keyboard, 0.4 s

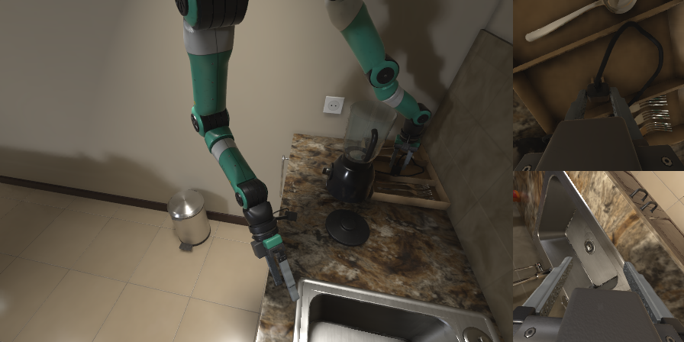R 64 613 249, 33 74 -58, -34 67 66, 80. L 586 684 772, 7 100 -1, 88 -7 -47, 36. Base. Camera 922, -1 68 74, 100 1 0

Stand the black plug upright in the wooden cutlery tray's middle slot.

L> d4 r1 w3 e8 l1 x2
